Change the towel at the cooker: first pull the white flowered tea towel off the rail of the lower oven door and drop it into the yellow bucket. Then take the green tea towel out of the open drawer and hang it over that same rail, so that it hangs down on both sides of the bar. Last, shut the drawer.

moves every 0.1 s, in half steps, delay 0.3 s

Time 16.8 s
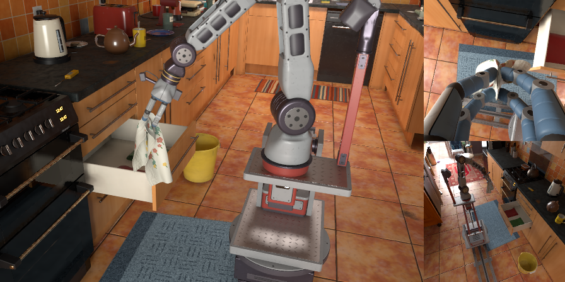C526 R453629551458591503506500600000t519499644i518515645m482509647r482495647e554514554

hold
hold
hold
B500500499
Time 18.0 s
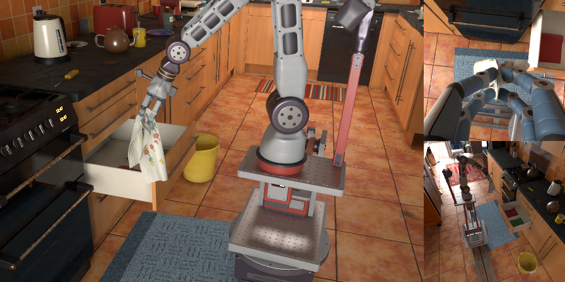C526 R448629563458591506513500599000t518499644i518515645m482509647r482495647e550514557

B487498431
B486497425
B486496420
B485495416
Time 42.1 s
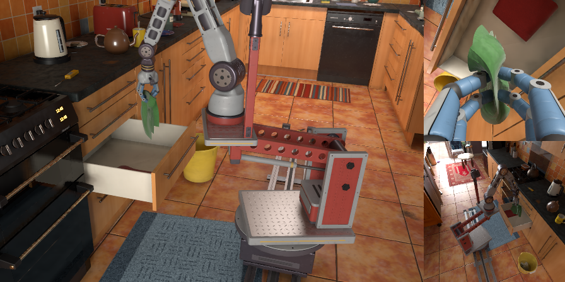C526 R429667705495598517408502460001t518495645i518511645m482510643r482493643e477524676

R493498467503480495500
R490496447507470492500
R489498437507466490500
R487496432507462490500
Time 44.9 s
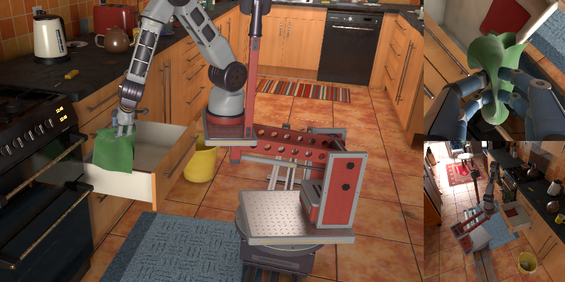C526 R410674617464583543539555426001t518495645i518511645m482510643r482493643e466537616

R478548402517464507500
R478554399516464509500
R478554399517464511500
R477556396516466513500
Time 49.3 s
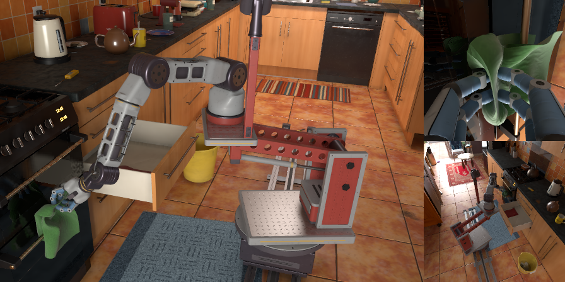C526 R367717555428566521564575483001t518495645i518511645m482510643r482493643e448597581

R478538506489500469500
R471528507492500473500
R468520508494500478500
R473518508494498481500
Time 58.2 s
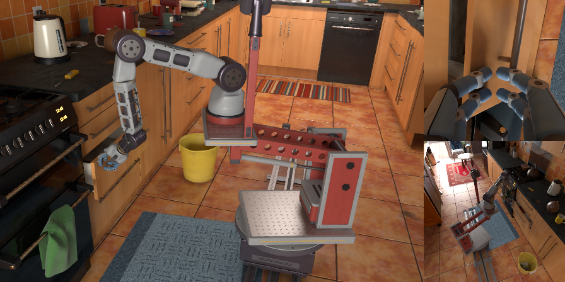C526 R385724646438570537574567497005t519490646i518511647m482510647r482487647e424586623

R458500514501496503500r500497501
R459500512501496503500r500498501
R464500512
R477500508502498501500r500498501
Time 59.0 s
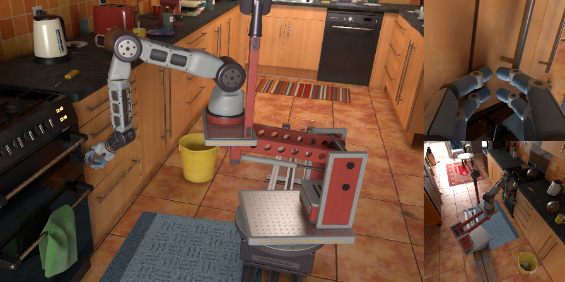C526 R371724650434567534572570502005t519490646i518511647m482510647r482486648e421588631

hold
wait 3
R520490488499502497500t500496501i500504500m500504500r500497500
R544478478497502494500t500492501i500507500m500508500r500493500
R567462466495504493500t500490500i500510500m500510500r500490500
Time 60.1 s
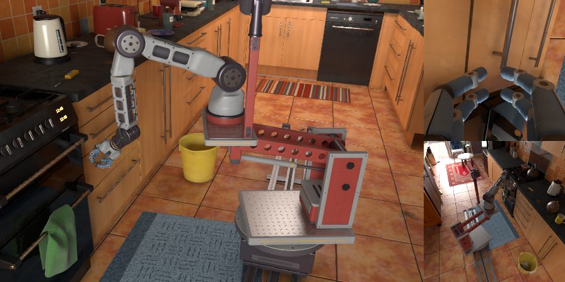C526 R384718644438571534575566498026t519479647i518520647m482520647r482480647e427579624

R586452458495502493500
R570462468497502494500
R549474477
R525488488
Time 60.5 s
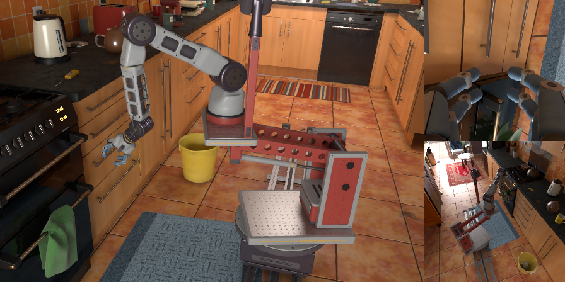C526 R402708635443575533578562495040t519472647i518528647m482528647r482473647e438566614

hold
R500500500
hold
hold
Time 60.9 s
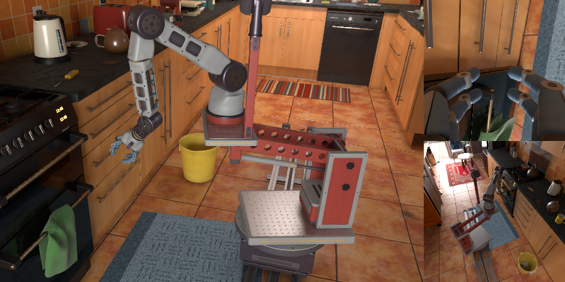C526 R409704632444576533579561494040t519472647i518528647m482528647r482472647e443562611

hold
hold
hold
hold
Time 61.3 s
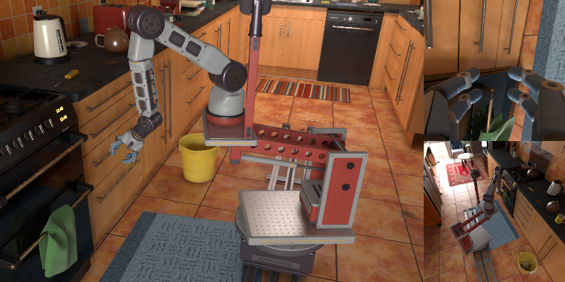C526 R409704631444576533579561494040t519472647i518528647m482528647r482472647e443562611

hold
hold
hold
hold
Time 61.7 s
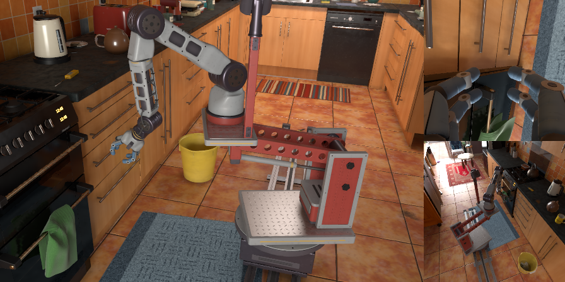C526 R409704631444576533579561494040t519472647i518528647m482528647r482472647e443562611

done
